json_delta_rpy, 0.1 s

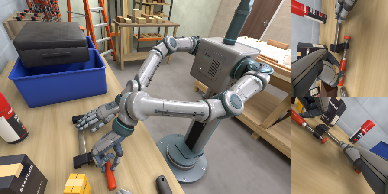R 754 62 -22, 22 0 -98, 98 -4 22, 27, tips 55 104 75, 27 141 91, 5 150 97, -18 142 92, -40 120 81. L 778 259 23, 8 54 -84, -89 42 19, 0, tips 17 -38 119, 15 -67 123, 7 -32 71, -8 -29 64, -17 -31 56. Camera 801 469 470, -40 -68 -61, -89 44 9

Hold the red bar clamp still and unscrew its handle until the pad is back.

{"right": {"grip": 0.25}, "left": {"position": {"x": 0.0, "y": 0.4, "z": 0.8}, "rotation": {"roll": 0.0, "pitch": 0.7, "yaw": 0.0}, "thumb": {"thumb_x": -1.0, "thumb_y": 13.5, "thumb_z": 7.0}, "index": {"index_x": -3.0, "index_y": -18.1, "index_z": 6.5}, "ring": {"ring_x": 0.2, "ring_y": 0.0, "ring_z": 1.4}, "little": {"little_x": -0.9, "little_y": -0.8, "little_z": -0.7}}}
